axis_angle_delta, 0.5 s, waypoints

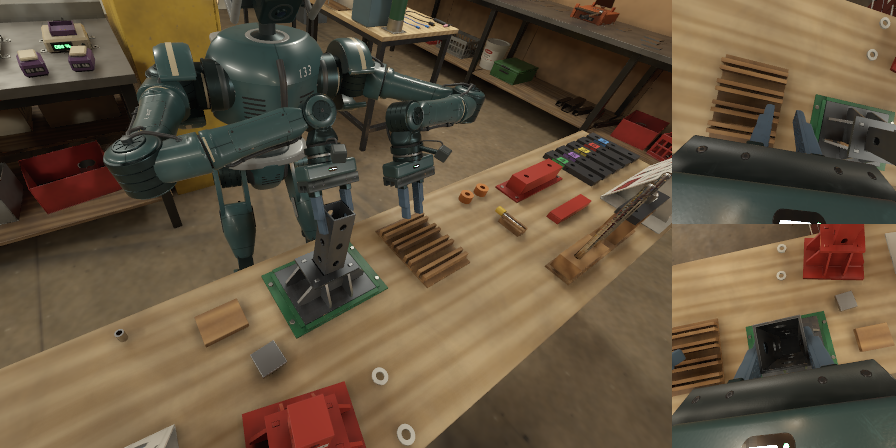R 469 6 198, 60 2 -80, 15 -98 9, 50. L 450 212 156, 47 8 -88, 16 -99 0, 28. Base. Camera 851 -211 651, -60 34 -72, 40 91 10

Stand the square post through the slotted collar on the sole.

right position: 0.5 -0.4 -0.6; rotation: 0.60 0.80 -0.01 4.8; gripper: 4.0
left position: -0.1 0.0 0.0; rotation: 0.61 -0.77 -0.17 0.5
base: 0.0 0.0 0.0
